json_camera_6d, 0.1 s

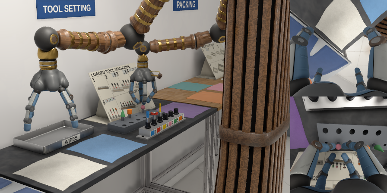R -12 20 2157, 1 97 24, -98 5 -17, 35, tips 0 -27 179, 27 0 179, 0 27 179, -27 0 179. L -331 78 1419, 0 97 24, 55 -20 81, 195, tips 0 110 179, 110 0 179, 0 -110 179, -110 0 179. Base. Camera 648, 0 -97 -24
{"right": {"position": [-0.012, 0.020, 2.157], "rotation": [0.179, 0.231, -0.956, -0.984, 0.049, -0.173], "gripper": 0.035, "thumb": [0.000, -0.027, 0.179], "index": [0.027, 0.000, 0.179], "middle": [0.000, 0.027, 0.179], "ring": [-0.027, 0.000, 0.179]}, "left": {"position": [-0.331, 0.078, 1.419], "rotation": [-0.836, -0.128, 0.533, 0.548, -0.203, 0.811], "gripper": 0.195, "thumb": [0.000, 0.110, 0.179], "index": [0.110, 0.000, 0.179], "middle": [0.000, -0.110, 0.179], "ring": [-0.110, 0.000, 0.179]}, "base": [0.000, 0.000, 0.000]}

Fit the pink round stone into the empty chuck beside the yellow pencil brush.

{"right": {"position": [-0.013, 0.041, 2.164], "rotation": [0.178, 0.237, -0.955, -0.984, 0.043, -0.173], "gripper": 0.035, "thumb": [0.000, -0.026, 0.178], "index": [0.027, 0.000, 0.179], "middle": [0.000, 0.027, 0.179], "ring": [-0.028, 0.000, 0.179]}, "left": {"position": [-0.332, 0.078, 1.419], "rotation": [-0.836, -0.129, 0.533, 0.548, -0.204, 0.811], "gripper": 0.195, "thumb": [0.000, 0.110, 0.179], "index": [0.110, 0.000, 0.179], "middle": [0.000, -0.110, 0.179], "ring": [-0.110, 0.000, 0.179]}, "base": [0.000, 0.000, 0.000]}
